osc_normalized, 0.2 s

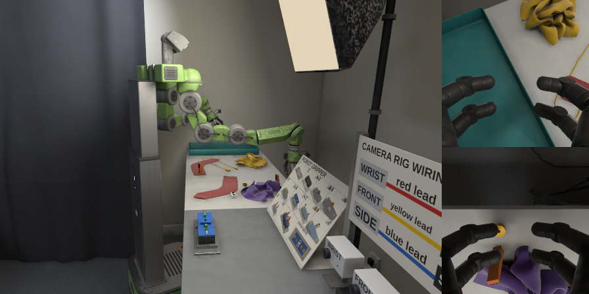R 581 -418 66, 0 -1 -100, -34 -94 1, 36, tips 18 -26 131, 18 26 131, -18 26 131, -18 -26 131. L 541 356 190, 37 -44 -82, -76 -65 0, 46, tips 18 31 131, 18 -31 131, -18 -31 131, -18 31 131. Base. Camera -457 -1553 604, 45 86 -25, 89 -46 2

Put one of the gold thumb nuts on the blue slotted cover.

[0.061, 0.118, -0.012, 0.009, 0.002, 0.197, 0.42, 0.000, 0.000, 0.000, 0.000, 0.000, 0.000, 0.000, 0.000, 0.000, 0.000, 0.000, 0.000, 0.000, 0.000, 0.000, 0.000, 0.000, 0.000, 0.27, 0.000, 0.000, 0.000, 0.000, 0.000, 0.000, 0.000, 0.000, 0.000, 0.000, 0.000, 0.000, 0.000, 0.000, 0.000]
